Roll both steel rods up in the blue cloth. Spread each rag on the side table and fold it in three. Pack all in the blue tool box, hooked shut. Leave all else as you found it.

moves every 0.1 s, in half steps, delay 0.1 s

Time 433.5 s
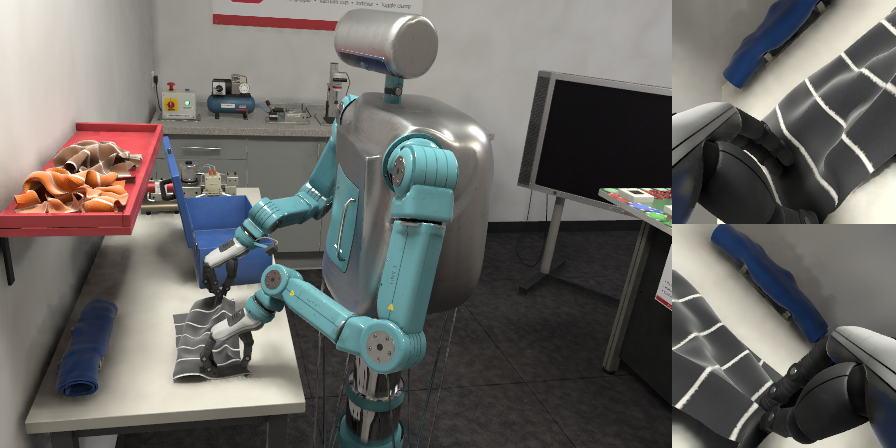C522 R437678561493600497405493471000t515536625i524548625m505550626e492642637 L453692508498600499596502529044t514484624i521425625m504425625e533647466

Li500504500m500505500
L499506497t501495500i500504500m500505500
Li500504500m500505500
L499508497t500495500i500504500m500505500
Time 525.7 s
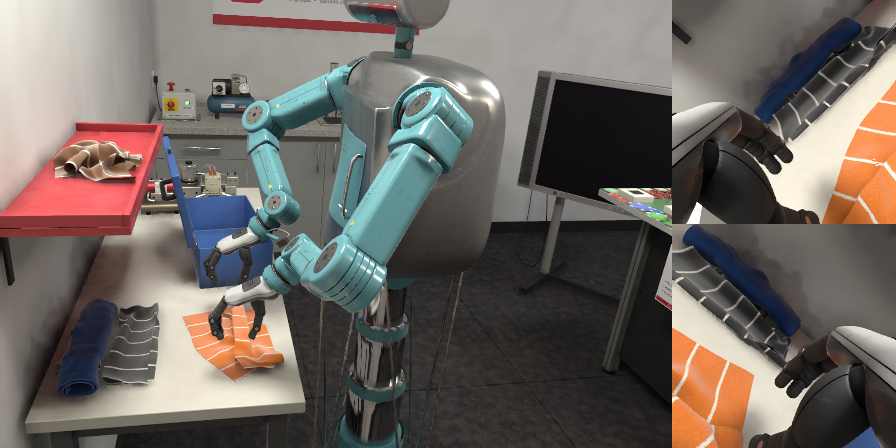C522 R442671566486599498403486481049t515515624i521579625m504579625e455588631 L457671507486599497597514519050t515485625i521420625m504421625e509603447

R529514500499500513500 L473520486499500502500
R533522499498500514500 L469526486
R533530499496500518500 L470534484501500503500
R531534498496500520500e538552493 L472540485501500503500
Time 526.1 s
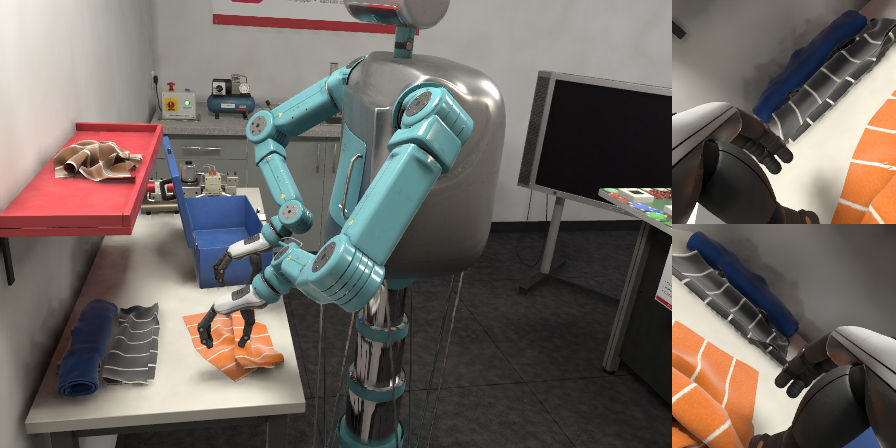C522 R448675566477597496405477481049t515515624i521579625m504579625e458594630 L451676505486599497597515518050t515485625i521420625m504421625e509604448

R522538499496500518500 L481544489
R513540499496500518500 L491542496499500502500e496512518
R506540501496500514500e533536490 L498540499e497512516
R503536499498500510500e536534498 L500534500
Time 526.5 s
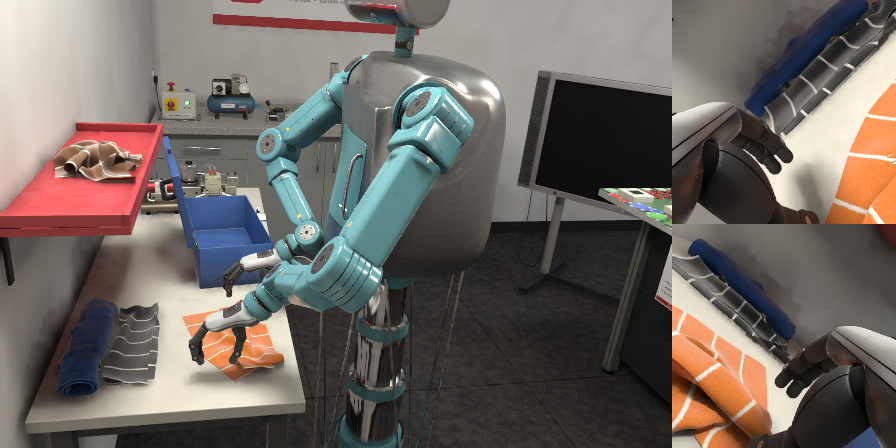C522 R451683565464593493409463482049t515515624i521579625m504579625e465604627 L448685503484599497597516519050t515485625i521420625m504421625e508606451

R502528501499500508500 L500526500
R502518501 L500516500
R501510498 L500508500
hold
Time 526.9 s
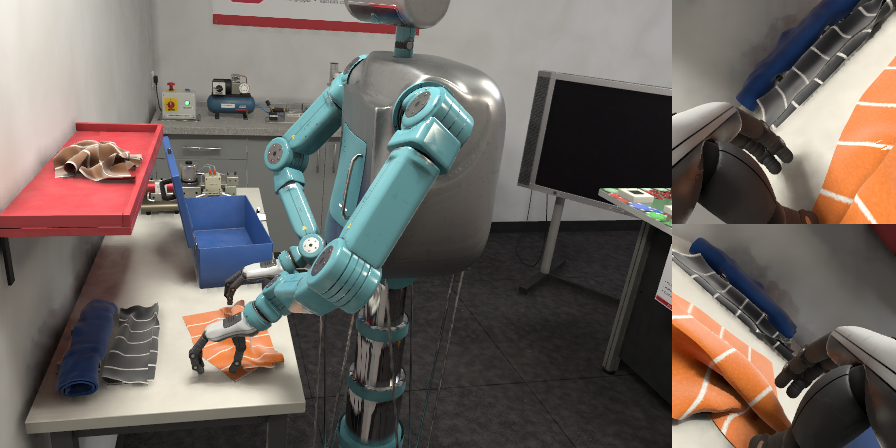C522 R452688565460591493410459483049t515515624i521579625m504579625e471609626 L448690503484599497597516519050t515485625i521420625m504421625e508608453

R500500500
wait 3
L500502500
R500504500 L500504500
R500506500 L500506500
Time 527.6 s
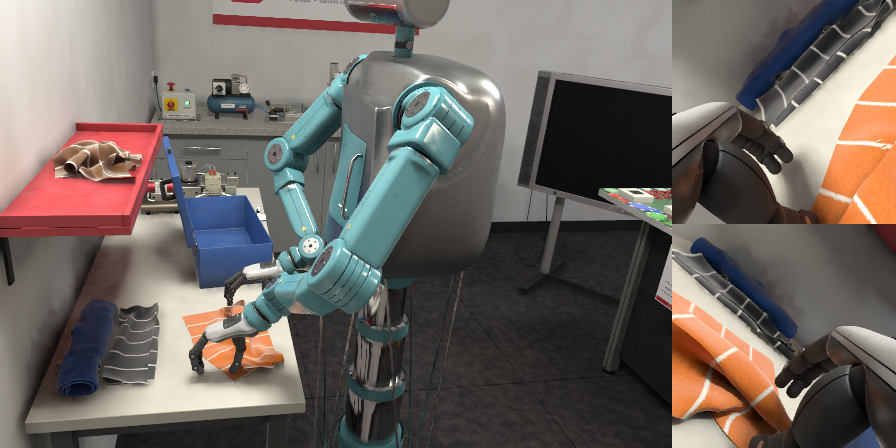C522 R452688565460591493410459483049t515515624i521579625m504579625e471610626 L448690503484599497597516519050t515485625i521420625m504421625e508608454

R500506500 L500506500
R502506501t500499500 L498506499
R504504502 L491506496
R507504503t501497500 L481506494
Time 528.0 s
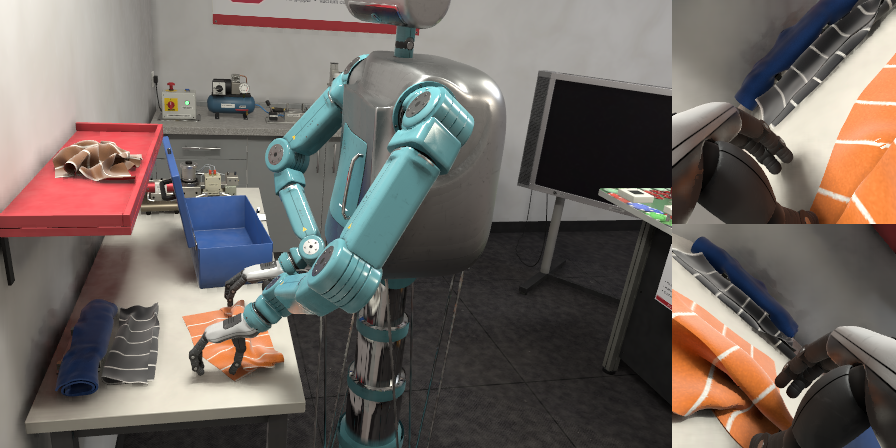C522 R452689565460591492410459483048t515516624i521579625m504579625e471610626 L448690503484599497597516519050t515485624i521420625m504421625e508608454

R511504505 L473506492t501500500
R515504506t500496501 L469504491
R515504506t500495501 L467504490
R515504506t500494501 L467504490
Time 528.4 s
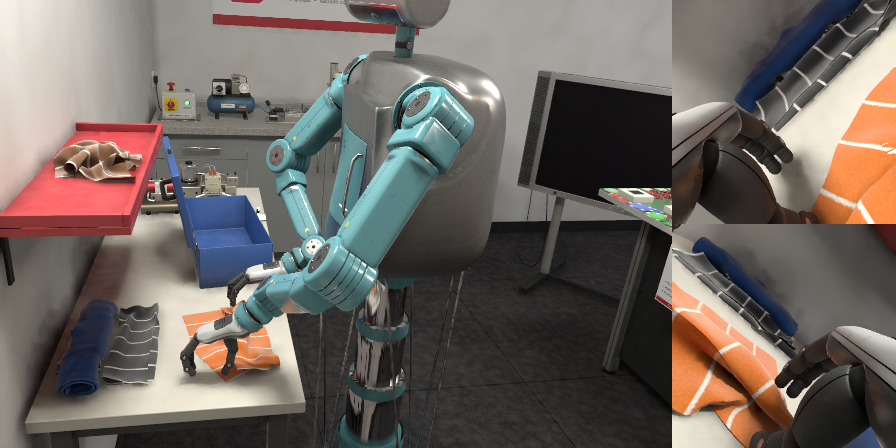C522 R454689566460591492410459483047t516517624i521579625m504579625e472610626 L443690502485599497597515519051t515486624i521420625m504421625e506607455

R515506506 L466504492
R516506507t500493500 L467504490
R516506509t499492500 L467504490t500499500
R516504509t499491500 L467504490
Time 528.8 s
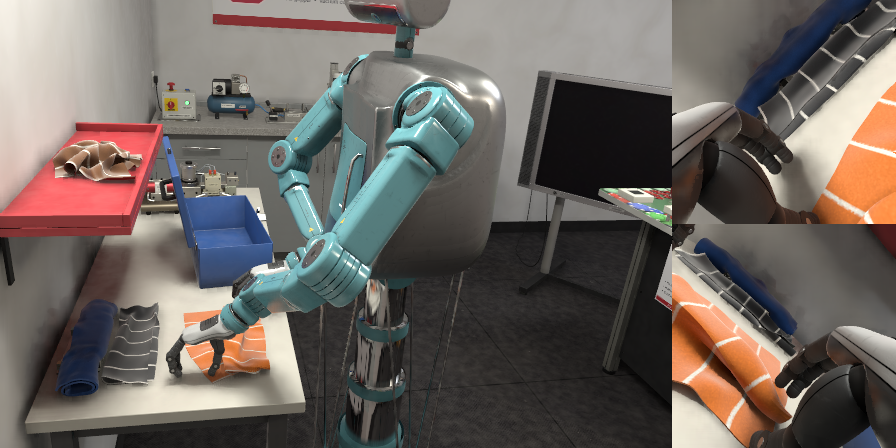C522 R457689567460591492410459483046t516518624i521579625m504579625e473611627 L436690500485599497597515519051t515487624i521420625m504421625e504607457

R516506507t499491501 L466504492
R516506507t499491501 L466504492t500499500
R516506507t499491501 L466504492
R516506509t499490500 L467504490t500498500
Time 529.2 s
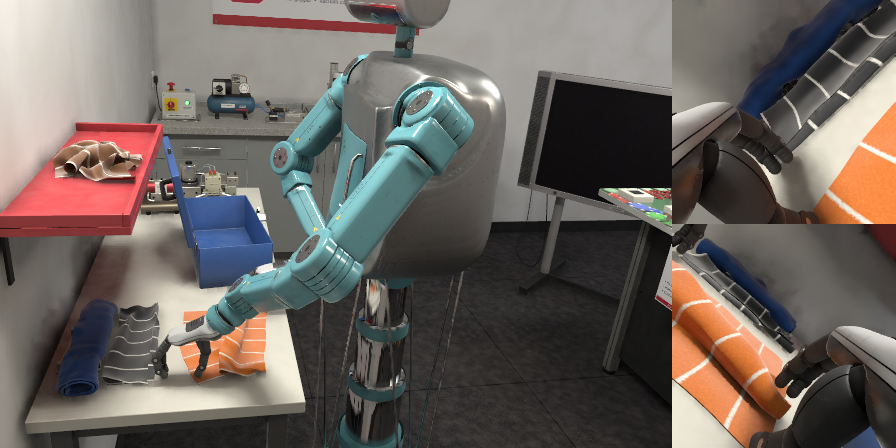C522 R460689568460591492410459483047t515517624i521579625m504579625e475612628 L429690498485599497597515519051t515486624i521420625m504421625e501606459

R514506508t499490500 L465504489
R514506508t499489500 L467504490
R516506509 L466504492
R517506510 L467504490
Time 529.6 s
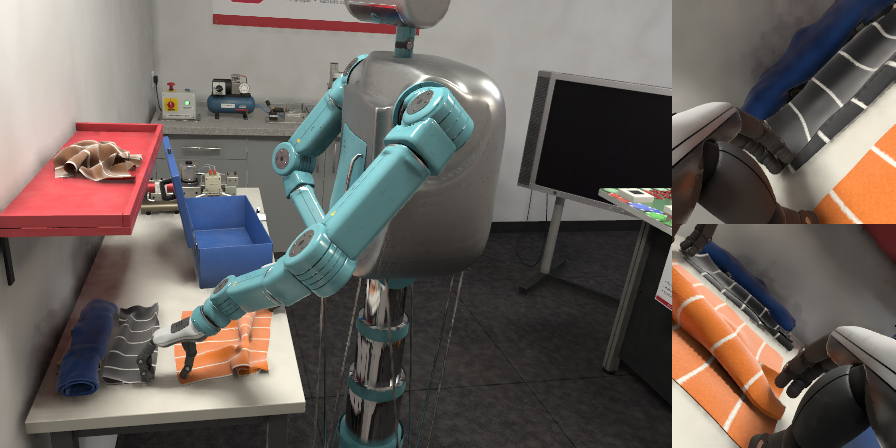C522 R462689569460591492410459483049t515515625i521579625m504579625e476612629 L422691497485599497597515519050t515485624i521420625m504421625e498605462

R516506507 L466504492
R515506506 L471504492
R510506507 L478504495
R507506505 L486504496
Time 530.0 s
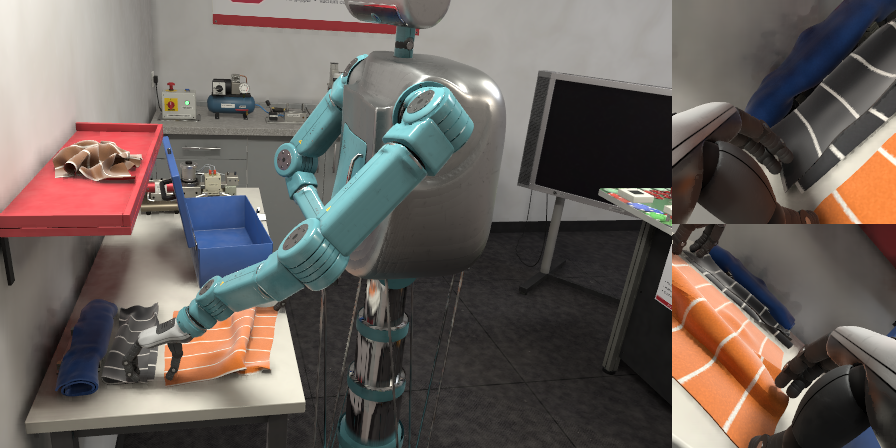C522 R465688570460591492410459483050t515514625i521579625m504579625e477613630 L416691495485599497597515519049t515485624i521420625m504421625e495605466

Lt500500501
hold
hold
hold
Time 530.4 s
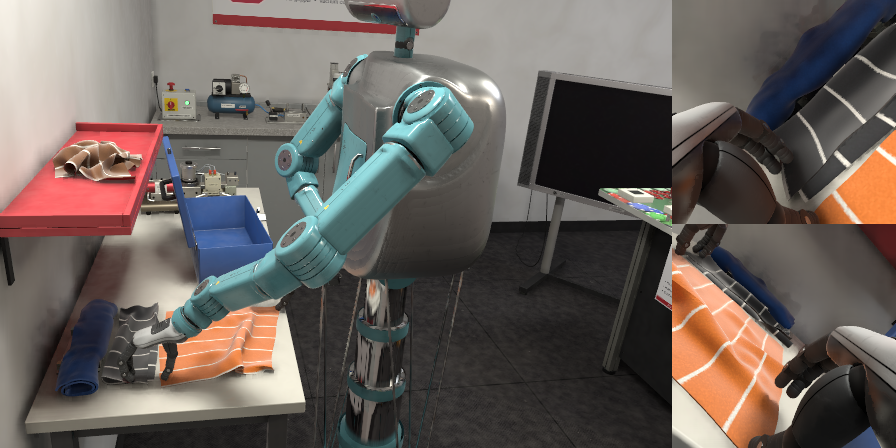C522 R466688571460591492410459483050t515514625i521579625m504579625e477613630 L414690495485599497597516519050t515485625i521420625m504421625e494604467

L501490498
Rt500492499 L503474499
L504458502t500501499
L510452502
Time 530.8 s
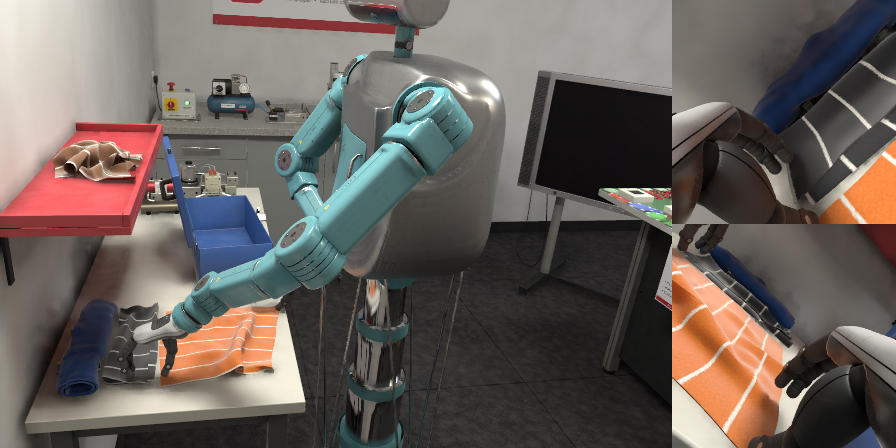C522 R466688571460591492410459483051t515513624i521579625m504579625e477613630 L415687495484599497597516519050t515485625i521420625m504421625e495603464

Rt500494500 L526456505
L544464509e514484458
L565470511501500498500
L579474513
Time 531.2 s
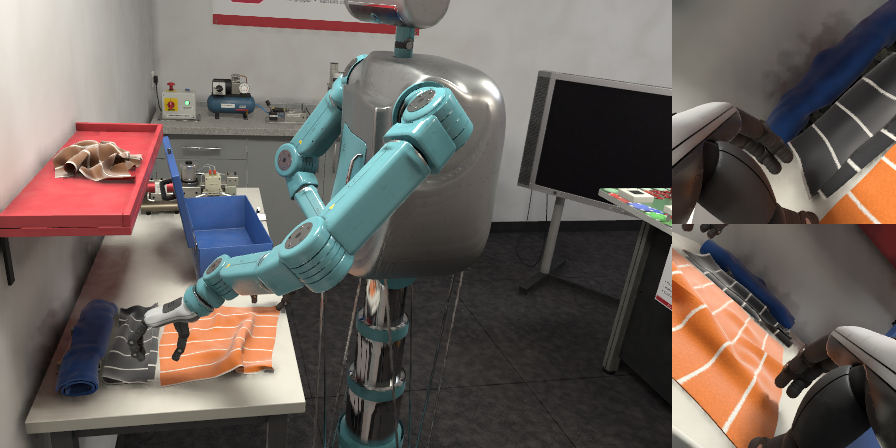C522 R466689571460591492410459483052t515513624i521579625m504579625e477613630 L422678496484599497597516519050t515486624i521420625m504421625e497600456

Rt500495501 L589480515
L591486516499500497500e536504468
Rt500496501 L588494515500500496500e533504475
L583500515e532506481
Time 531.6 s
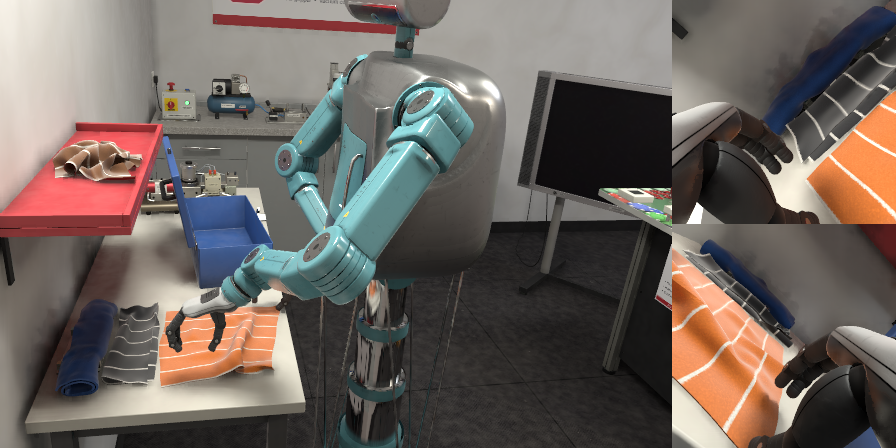C522 R466689571460591492410459483051t515513624i521579625m504579625e477613630 L440674499485599497597515519050t515486624i521420625m504421625e505600447

L579502513501500494500e531508483
L578502512501500494500e530508487
L578504512501500494500e531510490
L576506512501500494500e530510491
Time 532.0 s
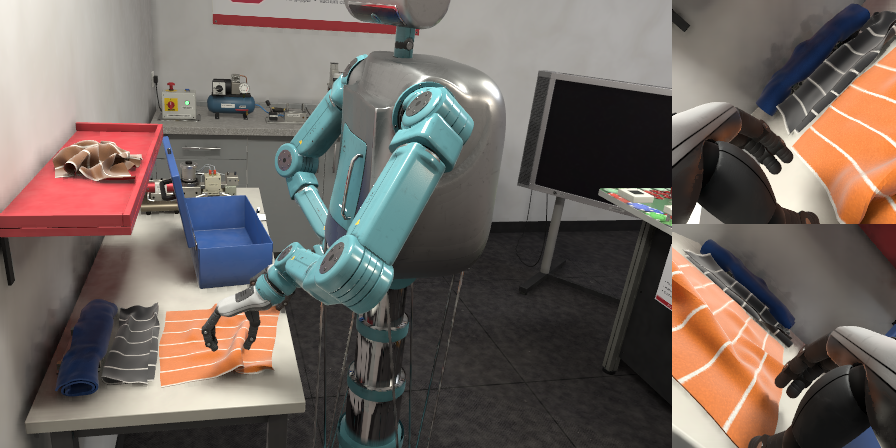C522 R466688571460591492410460483050t515514624i521579625m504579625e477613630 L455674501488599498598512519050t515486624i521420625m504421625e511602444

L568508510502500495500e527510494
Rt500496500 L554508506502500496500e521508496
L537506505
L526504505499500497500
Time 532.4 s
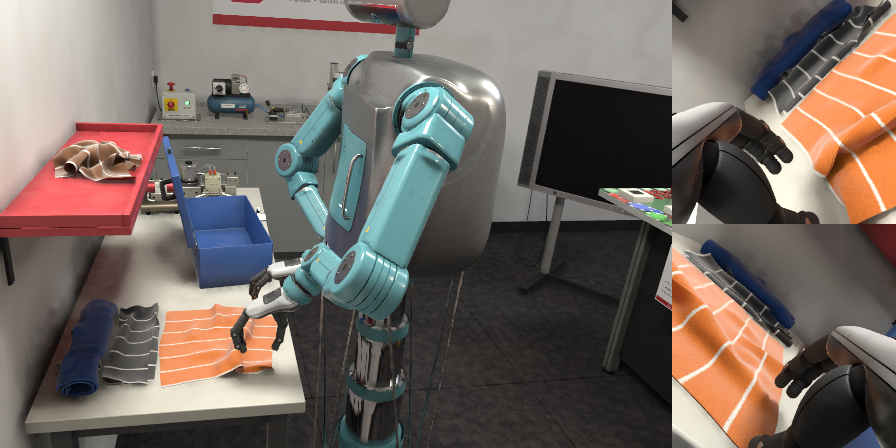C522 R466688571460591492410460483050t515514624i521579625m504579625e477613630 L471675503491600499598509519050t515486624i521420625m504421625e517604442

L512502503
hold
L500502500
hold
L497500501
L492502509500500504500
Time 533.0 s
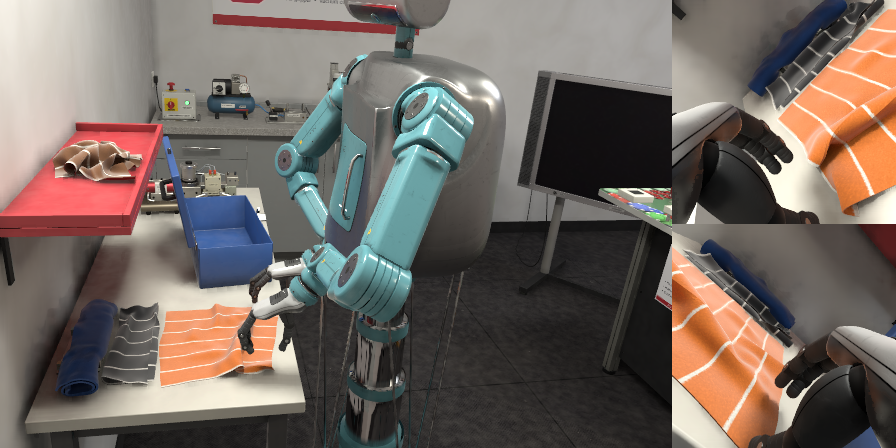C522 R466689571460592492410460483050t515514624i521579625m504579625e477613630 L473676504492600498598508519050t515486624i521420625m504421625e519605442

L484508517499500508500
L478516525498500514500
L472522529496500520500
L477530527496500524500
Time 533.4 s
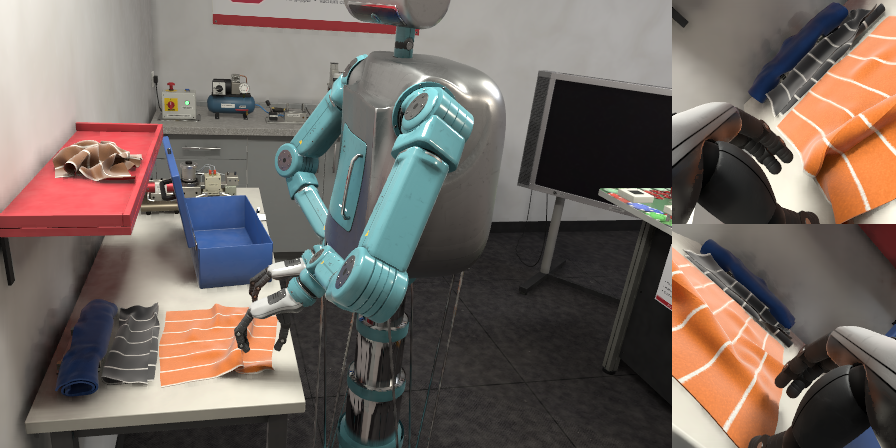C522 R466689571460591492410460483050t515514624i521579625m504579625e477613630 L470677507487599498597514519050t515486624i521420625m504421625e518607446

L486536522496500524500
Rt500497501 L493536516497500523500e504524537
L498534510496500518500
L500528504498500514500
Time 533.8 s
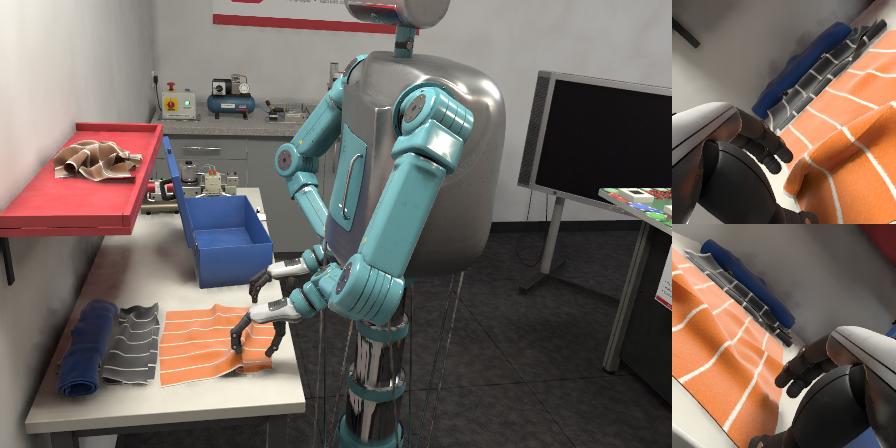C522 R466689571460591492410460483050t515514624i521579625m504579625e477613630 L466684512470595494594530518050t515486624i521420625m504421625e518614455

L501520503499502508500
Rt500496500 L502510501
R499506502 L500504500
hold
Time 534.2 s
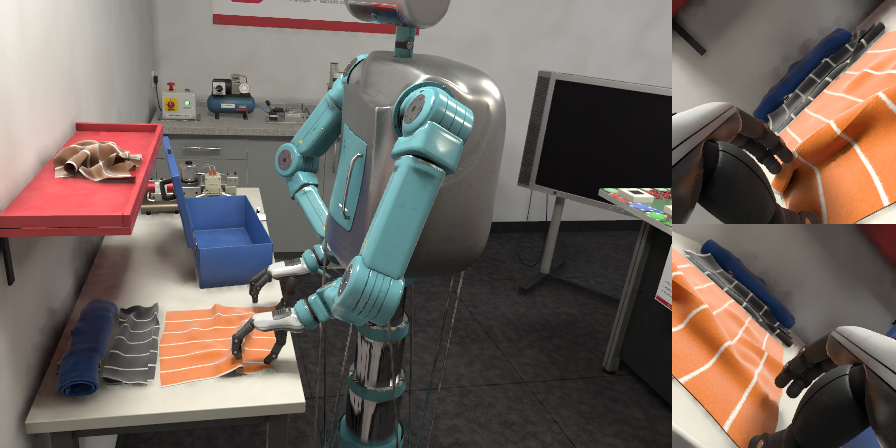C522 R466688571460592492410460483049t515515625i521579625m504579625e478613630 L466688512464593493591537517050t515486624i521420625m504421625e519616458

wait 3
Rt500496499
L498500499
hold
Rt500496500
hold
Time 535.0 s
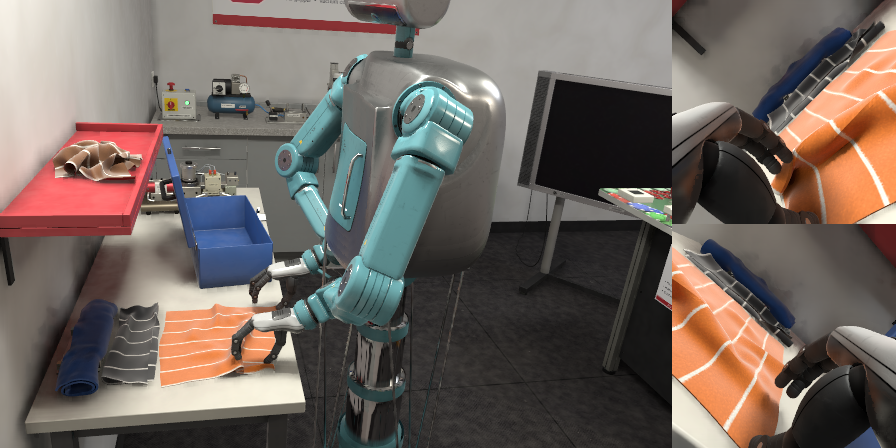C522 R466689571460591492410460483050t515514624i521579625m504579625e478613630 L465688512464593493591537517050t515486624i521420625m504421625e519616458

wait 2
L500502500
Rt500497501 L500504500
L500506500
hold
R501504503 L506504501
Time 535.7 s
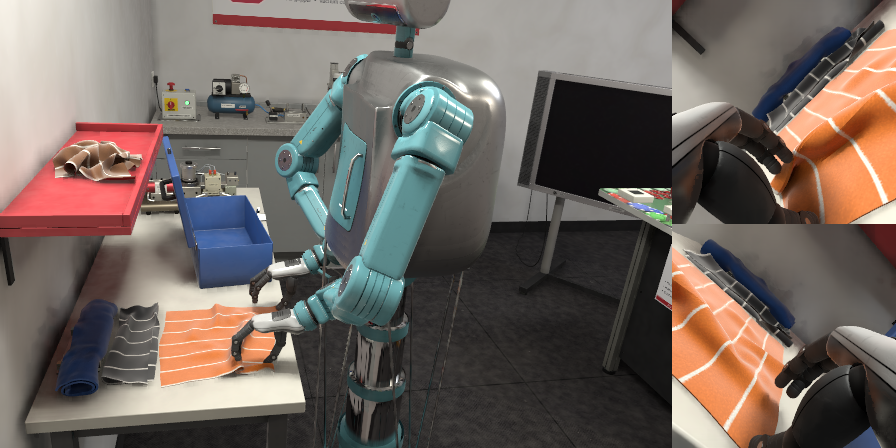C522 R466689571460591492410460483050t515514624i521579625m504579625e478613630 L465689512464593493591537517050t515486624i521420625m504421625e519616458

L515504500
R504504502t500496501 L524504500t500501501
R505504502 L530504500
R505506502 L535504500t500503501
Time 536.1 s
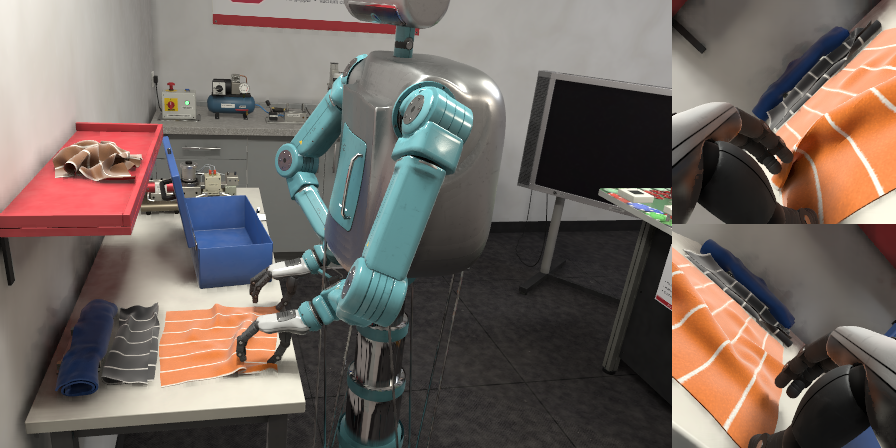C522 R467689571460591492410459483049t515515625i521579625m504579625e478613630 L469689512464593494591537517047t515483624i521420625m504421625e521616458

R505506502 L535504500t500505500
R508504501t500494500 L535504500
R508504501t500493500 L533504499t500507500
L529506500
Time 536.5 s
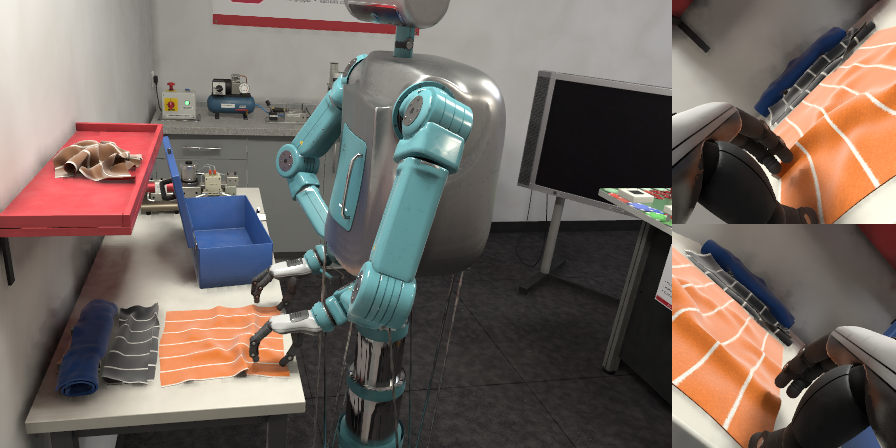C522 R468689571460591492410459483048t516516625i521579625m504579625e478614630 L476689513464593494591537517047t515483624i521420625m504421625e525617457

R504506502t499493500 L520506500t500507501
Rt499493499 Lt499507501
Rt499492499 Lt499508501
Lt499509500
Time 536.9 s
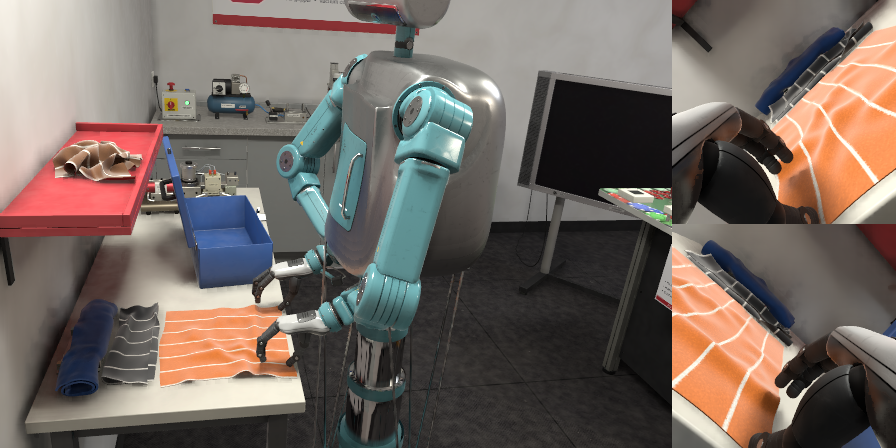C522 R468689571460591492410459483048t515516624i521579625m504579625e479614630 L478689513464593494591537517047t516482624i521420625m504421625e527618457

Rt499492500 Lt499510500
hold
R501502503 L503504499t499510500
R501494503501500498500 L503496497t499510500
R499484502502500496500t499493501e499494517 L502484496499498497500t499510500
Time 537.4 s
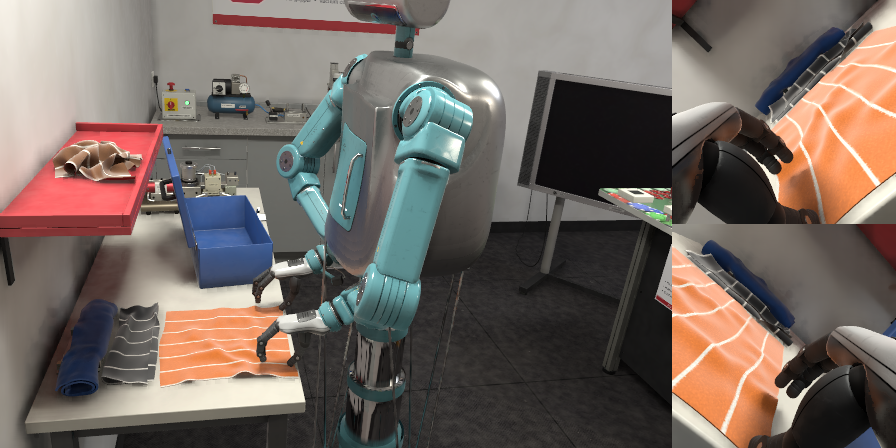C522 R468688571460592492410460483051t515513624i521579625m504579625e479614630 L479689513464593494591537517050t516486624i521420625m504421625e527618457

R495470498501500494500t499497501e499490528 L497472497501498494500
R491464496502500490500t500504500 L491464496502500490500t500497500
R483464495503500484500t501507500 L485464494502500486500t500493500
R478470495504500480500 L480468491503500484500
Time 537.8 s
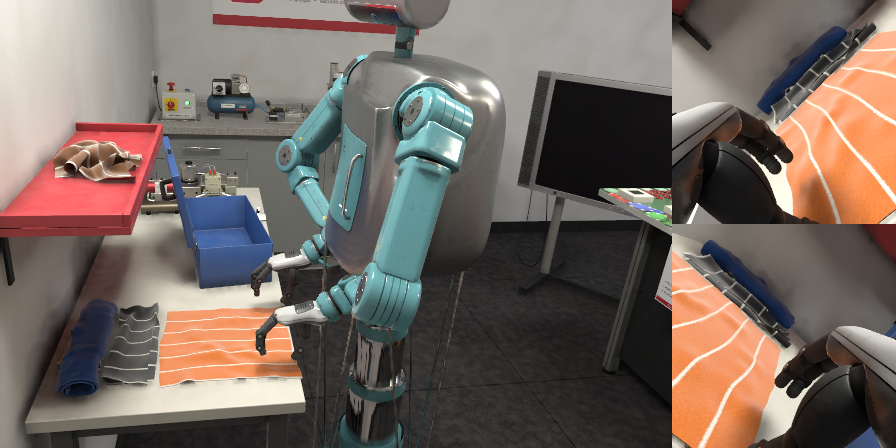C522 R467682571466594494408466482055t515509625i521579625m504579625e478612635 L478683512469595494593531518056t515492624i521420625m504421625e526616453

R471476492505500478500 L474474489504500482500t500495500
R467480490503500477500 L469478486503500479500e469474480
R465484489503500479500t500501500 L468486488504500482500e470476484
R469490491503500484500 L470490489504500486500
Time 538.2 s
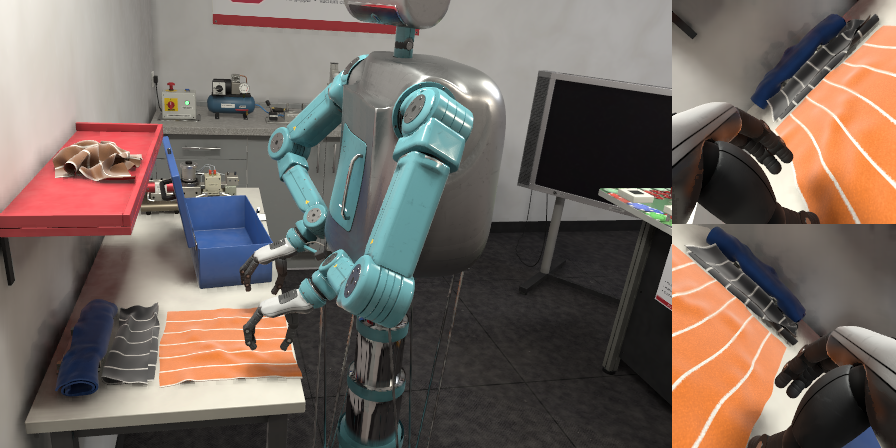C522 R462678569482598496403481482050t515514625i521579625m504579625e472605638 L473678510483598496597518519050t515486624i521420625m504421625e522611449

R477494492502500490500 L480496491502500490500
R485498494501500494500 L487498494501500494500
L492498499
R496500500501500498500
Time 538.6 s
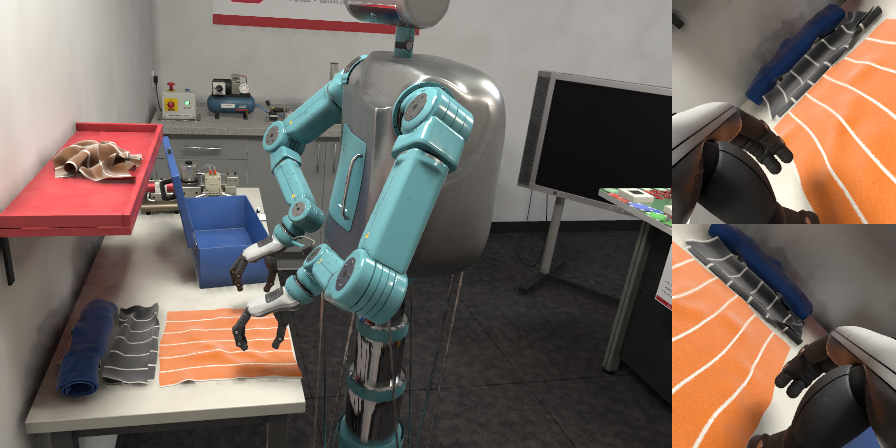C522 R457677568489599498402489481050t515514625i521579625m504579625e468602638 L469677508489599498598511519050t515486624i521420625m504421625e518608447

hold
R500500500
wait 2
L502502501
hold
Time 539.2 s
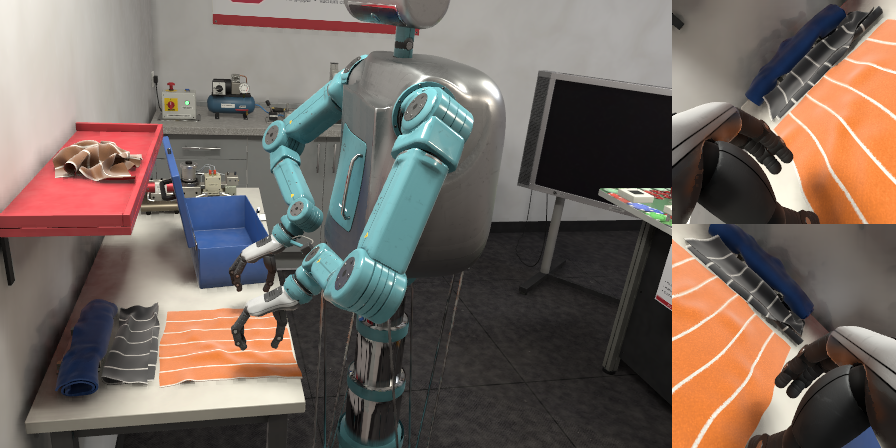C522 R457677568489599498402489481050t515514625i521579625m504579625e468602638 L469677508489599498598511519050t515486624i521420625m504421625e518608447

hold
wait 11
R496506498501500498500 L496506498501500498500
R490514498 L490514498502500496500
R486524496500500496500 L484522497501500494500
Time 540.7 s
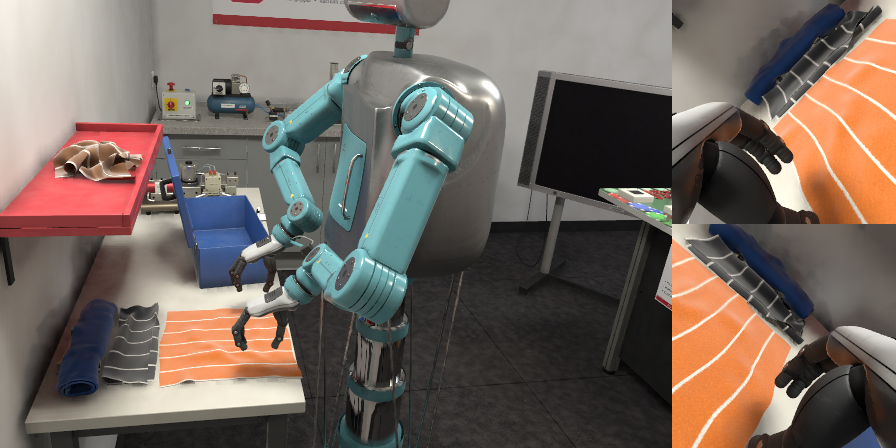C522 R457677568490599498402490481050t515514625i521579625m504579625e468602638 L469677508490599498598511519050t515486624i521420625m504421625e518608447

R485532494501500492500e492500488 L483530499501500492500
R485538494501500492500e492502483 L486536498501500492500
R488540493501500492500e496504483 L487538499503500493500
R495536496501500492500 L491536500503500493500
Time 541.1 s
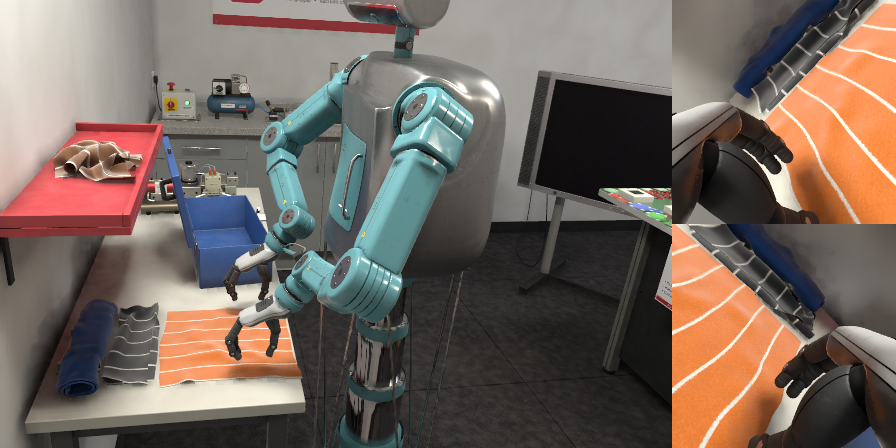C522 R454683567494600499402494481050t515514625i521579625m504579625e467602635 L466684508495600499598505519050t515486624i521420625m504421625e516609449

R497528497501500494500 L496530500501500494500
R499522497 L499522502
R499514497 L500514500501500498500
R500506500 L500508500
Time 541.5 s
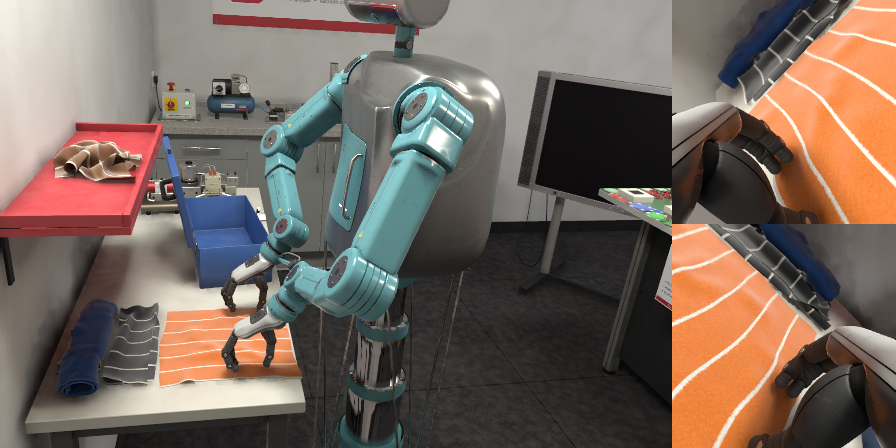C522 R453690566499600500402499481050t515514625i521579625m504579625e467604632 L465690508499600499598501519050t515486624i521420625m504421625e515610452

R500502500 L500502500
R500500500501498498500
R500500500
R500500500500500500500
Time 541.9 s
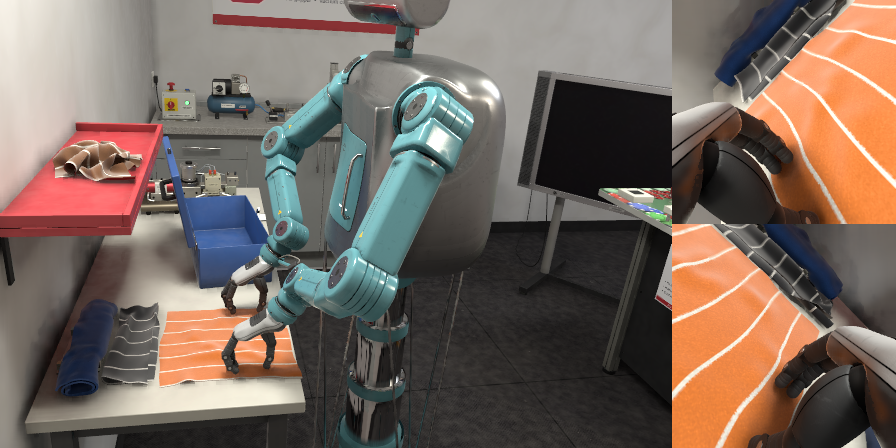C522 R454691566499600500402499481050t515514625i521579625m504579625e468604632 L465691508499600500598501519050t515486624i521420625m504421625e515610452

hold
hold
R500504500 L500504500
R500506500499500502500 L500508500499500502500
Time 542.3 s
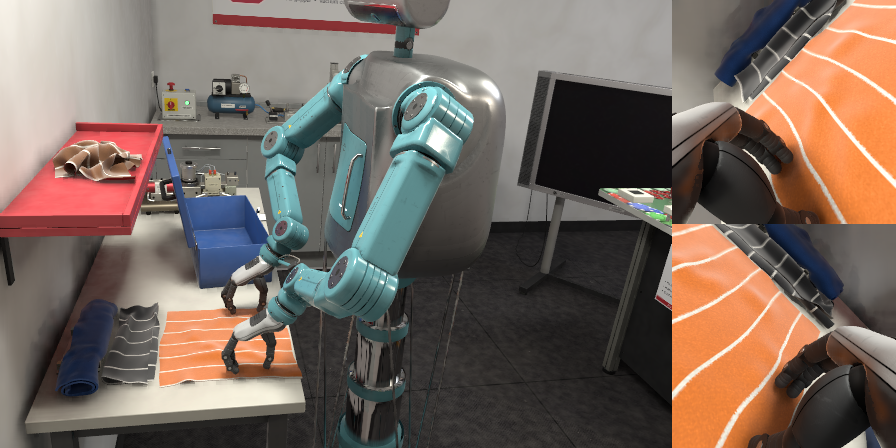C522 R454691566499600500402499481050t515514625i521579625m504579625e468604632 L465691508499600500598501519050t515486624i521420625m504421625e515610452

R500508500 L500510500
R500508500 L500508500
R500512500 L500510500
hold
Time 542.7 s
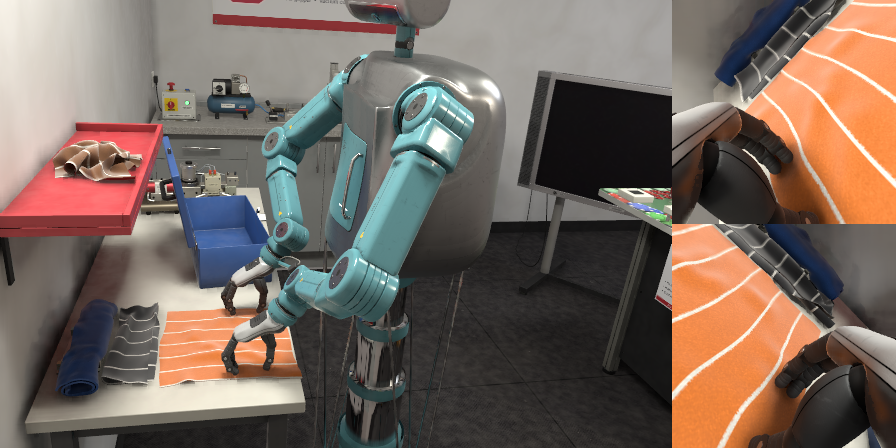C522 R453692566498600499402498481050t515514624i521579625m504579625e468605632 L465692508499600500598501519050t515486624i521420625m504421625e515611452

R501510503
hold
Lt501499500
Lt502499500m501499500
Rt501503500i500497500m500498500 Lt501497500i500503500m500502500
R497510501t501505500i500495500m500495500 Lt501495500i500505500m500505500
R495508502 L496508498
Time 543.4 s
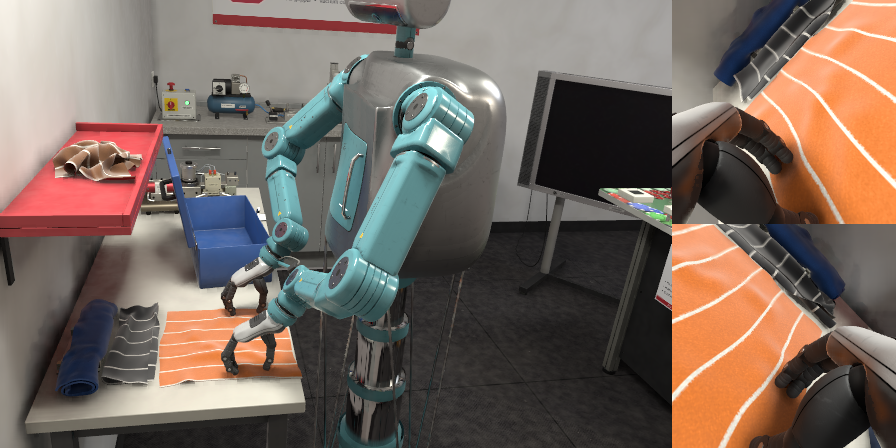C522 R453692565499600499402499481050t514514624i521579625m504579625e468605632 L464692508499600500598501519050t514486624i521420625m504421625e515611453

R493508501i500495500m500495500 L495508498i500505500m500504500
R493508501t501505500i500495500m500496500 L493508497t501495500i500505500m500504500
R493508501i500495500m500496500 L493508497i500505500m500504500
R493508501t501500500i500494500m500496500 L495508498499500502500t501495500i500505500m500504500
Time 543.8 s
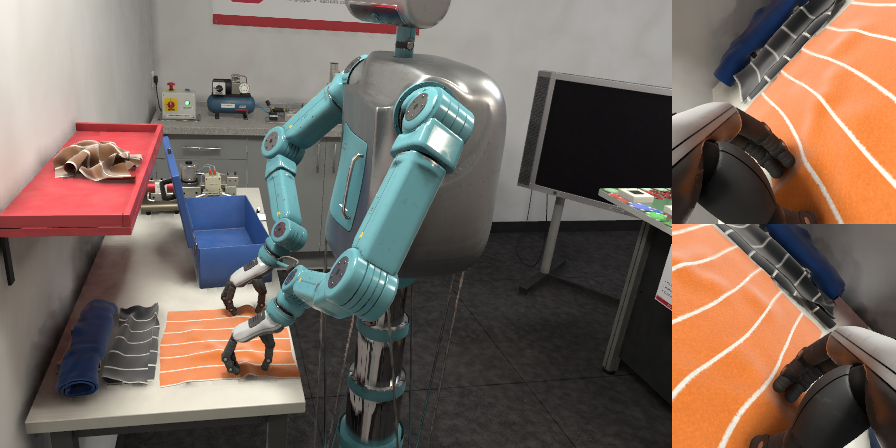C522 R453692565499600499402499481043t514515624i521572626m504573625e468605632 L464692508499600500598501519043t514485624i521427625m504427625e515611453

R491508500i500494500m500496500 L495508498i500505500m500504500
R491508500i500494500m500496500 L495508498t501495500i500505500m500504500
R493508501i500494500m500496500 L493508497t501495500i500505500m500504500
R493508501i500494499m500496500 L493508497t501495500i500505500m500504500
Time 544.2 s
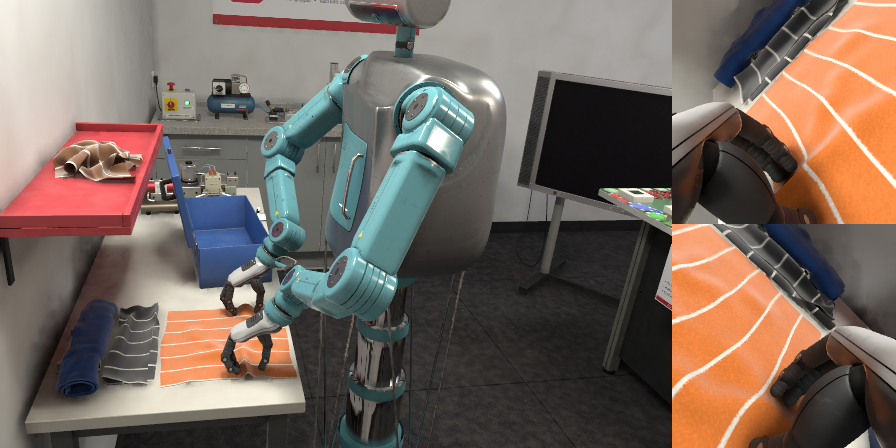C522 R451692565499600499402499481039t515513624i521566626m504568625e468604632 L463692508499600500598501519035t514483624i521432625m504432625e514611453

Ri500494499m500496500 Lt501495500i500505500m500504500
R497508501i500494500m500496500 Lt501495500i500505500m500504501
Rm500496500 Lt500495500i500505500m500504501
Ri500496500m500496500 Lt500494500i500505500m500504500
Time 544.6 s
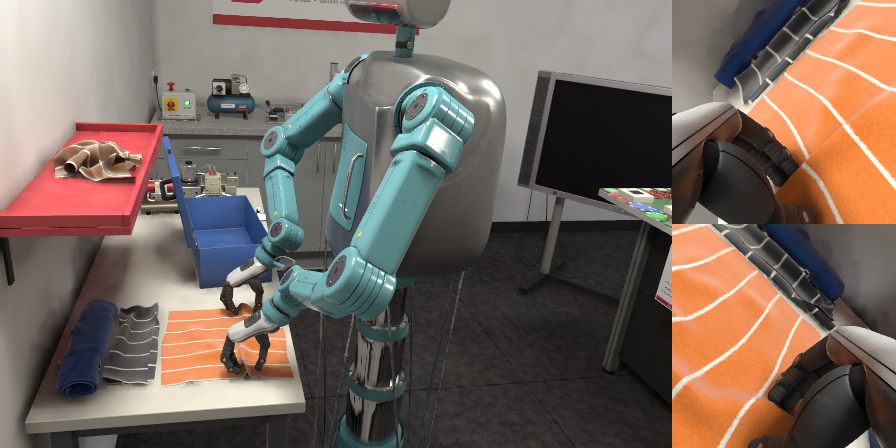C522 R451692565499600499402499481034t515512624i521559625m504563625e467604631 L462692508499600500598501519027t515480624i521438625m504437625e514611453

Ri500494500m500496500 Li500506500m500505500
Rm500496500 Lt501494500i500506500m500505500
Ri500495500m500496500 Lt501494500i500506500m500505500
Ri500494499m500496500 Lt501494500i500506499m500505500
